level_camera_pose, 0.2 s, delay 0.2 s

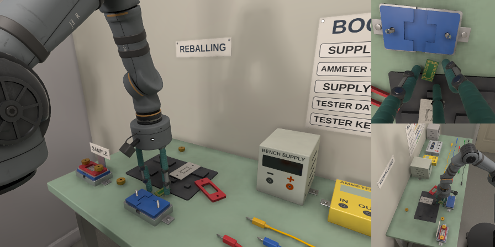R -87 360 548, 5 100 7, -98 6 -17, 47. Base. Camera 384, -1 31 95, 100 4 0
R478590387505600507402506483047 B500500500

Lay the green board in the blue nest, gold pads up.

R478592387505600507402506483047
